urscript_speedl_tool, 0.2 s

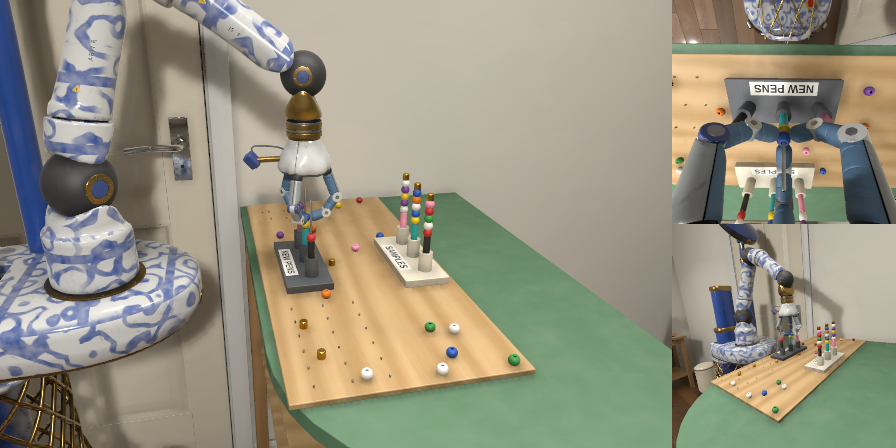R -51 345 878, 0 100 -1, 29 1 96, 14, tips 0 -15 133, 13 8 133, -13 8 133. Base. Camera 446, 0 37 93, 100 -1 0

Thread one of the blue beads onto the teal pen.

speedl(in_tool([0.000, 0.000, -0.049, 0.00, 0.00, 0.00]), a=5)
rq_move(209)
set_thumb([0.000, -0.038, 0.000])
set_index([0.031, 0.014, -0.001])
set_middle([-0.033, 0.019, 0.001])
set_base([0.000, 0.000, 0.00])
